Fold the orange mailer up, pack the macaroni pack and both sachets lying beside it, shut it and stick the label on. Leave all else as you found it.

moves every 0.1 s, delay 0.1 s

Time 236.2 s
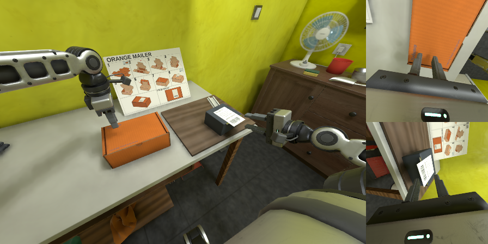C542 R563588348445538575478407530036e623550242 L440585339500600500546500411025e414521273 E474542

R488512517e503504527
R493502509e500506513
R499496503500500500500e500502501
hold
hold
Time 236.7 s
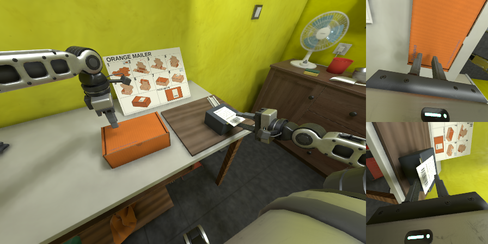C542 R559590354445537575478407530036e625550254 L440584339500600500546500411025e414521272 E474542

hold
R500500500500500500464
hold
hold
hold
R500499500
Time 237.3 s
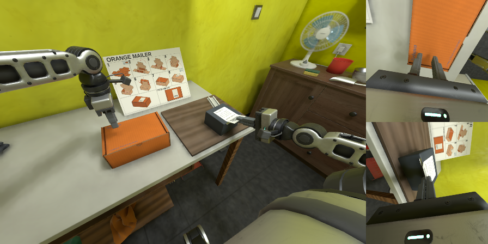C542 R559590354445537575478407530000e625550253 L440584339500600500546500411025e414521272 E474542

R500495500
R500488500
R500478500
R500470499e500497492
R500465500e499499494
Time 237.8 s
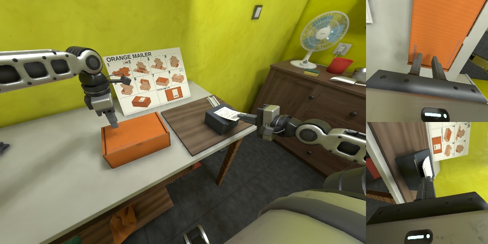C542 R560585354445537575478407530000e625549252 L440585339500600500546500411025e414521272 E474542

R499466500
R500479500
R500493500
hold
hold
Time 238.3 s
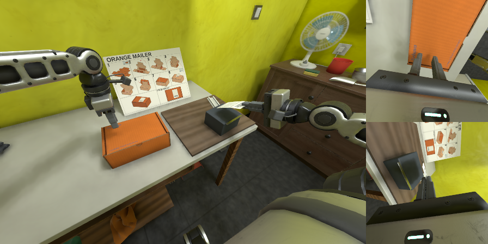C542 R560573354445538575478407530000e625548250 L440585339500600500546500411025e414521272 E474542

hold
hold
R500500501
hold
R500500501
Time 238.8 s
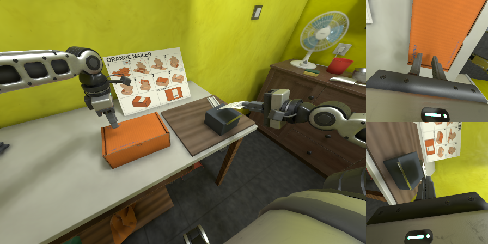C542 R559573354445537575478407530000e625548250 L440585339500600500546500411025e414521272 E474542

hold
hold
R484500506500501500500e499512515
R468500513500502500500e497522532
R458499517500502500500e495524544
R453499514499502500500e494511552
